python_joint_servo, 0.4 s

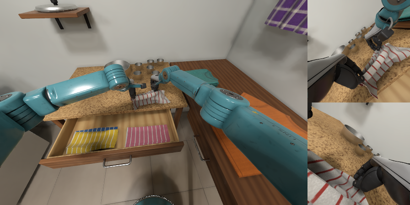R joints 87 -4 -76 26 71 -38 6, 744 -2 796, 7 12 -99, 91 41 12, 4, tips 14 38 124, 21 57 126, 4 58 125. L joints 87 30 -78 99 42 -81 77, 611 108 855, 2 -8 -100, -99 -13 -1, 0, tips 17 -43 122, 20 -57 125, 3 -54 123. Torso joints 202. Base. Head 0 47. Camera 193 0 1255, 68 0 -73, 0 -100 0
right.servo_j([1.518, -0.070, -1.329, 0.446, 1.230, -0.662, 0.100])
right.gripper.move(0.004)
right.move_thumb(0.014, 0.038, 0.124)
right.move_index(0.021, 0.057, 0.126)
right.move_middle(0.004, 0.058, 0.125)
left.servo_j([1.515, 0.531, -1.369, 1.726, 0.726, -1.411, 1.336])
left.gripper.move(0.000)
left.move_thumb(0.017, -0.043, 0.122)
left.move_index(0.020, -0.057, 0.125)
left.move_middle(0.003, -0.054, 0.123)
torso.move(0.202)
base.move(0.000, 0.000, 0.000)
head.move(0.000, 0.819)

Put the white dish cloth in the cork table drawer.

right.servo_j([1.555, 0.004, -1.394, 0.600, 1.202, -0.690, 0.230])
right.move_thumb(0.013, 0.038, 0.124)
left.servo_j([1.564, 0.540, -1.368, 1.756, 0.759, -1.440, 1.344])
left.move_thumb(0.020, -0.067, 0.109)
left.move_index(0.020, -0.036, 0.115)
left.move_middle(0.004, -0.047, 0.120)
torso.move(0.189)
head.move(0.000, 0.822)
